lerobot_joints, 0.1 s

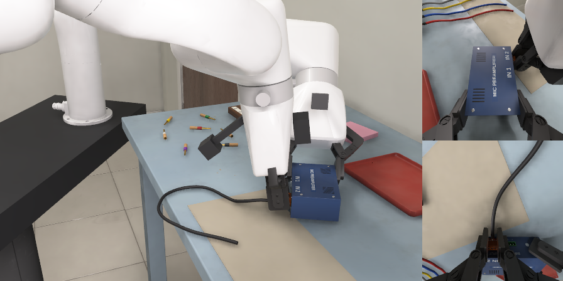R joints -12 52 55 92 -55 56 -127, 617 -31 34, 16 2 -99, -14 99 -1, 14. L joints 153 -56 -128 99 11 27 -87, 660 55 32, 9 -73 -68, -99 -13 0, 70. Camera 698 -624 384, -27 87 -41, 95 30 -1
{"right_j1.pos": -12.4, "right_j2.pos": 51.6, "right_j3.pos": 55.3, "right_j4.pos": 92.3, "right_j5.pos": -55.3, "right_j6.pos": 56.3, "right_j7.pos": -127.3, "right_grip.pos": 16, "left_j1.pos": 153.3, "left_j2.pos": -56.3, "left_j3.pos": -128.0, "left_j4.pos": 98.6, "left_j5.pos": 10.5, "left_j6.pos": 27.4, "left_j7.pos": -87.4, "left_grip.pos": 78}

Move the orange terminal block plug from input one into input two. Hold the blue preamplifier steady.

{"right_j1.pos": -12.2, "right_j2.pos": 51.5, "right_j3.pos": 55.3, "right_j4.pos": 92.3, "right_j5.pos": -55.2, "right_j6.pos": 56.5, "right_j7.pos": -127.3, "right_grip.pos": 0, "left_j1.pos": 153.2, "left_j2.pos": -56.3, "left_j3.pos": -128.1, "left_j4.pos": 98.7, "left_j5.pos": 10.6, "left_j6.pos": 26.9, "left_j7.pos": -87.3, "left_grip.pos": 67}
